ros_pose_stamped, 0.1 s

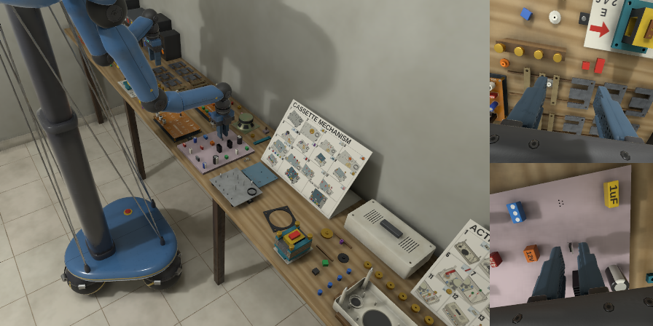R 500 -193 39, 0 0 -100, 100 2 0, 20. L 445 369 181, 0 0 -100, 0 100 0, 60. Base. Camera -253 -1360 1068, 46 60 -65, 82 -58 4
right_pose: {position: {x: 0.5002, y: -0.1928, z: 0.0393}, orientation: {x: -0.701, y: -0.713, z: -0.001, w: 0.001}}
right_gripper: {position: 0.0202}
left_pose: {position: {x: 0.4455, y: 0.3694, z: 0.1805}, orientation: {x: -0.001, y: -1.000, z: 0.000, w: 0.002}}
left_gripper: {position: 0.0596}
base: {forward: 0.0000, left: 0.0000, turn_left: 0.000}

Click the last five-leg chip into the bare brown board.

right_pose: {position: {x: 0.5004, y: -0.1928, z: 0.0240}, orientation: {x: -0.701, y: -0.713, z: -0.001, w: 0.001}}
left_pose: {position: {x: 0.4456, y: 0.3694, z: 0.1805}, orientation: {x: -0.001, y: -1.000, z: 0.000, w: 0.002}}
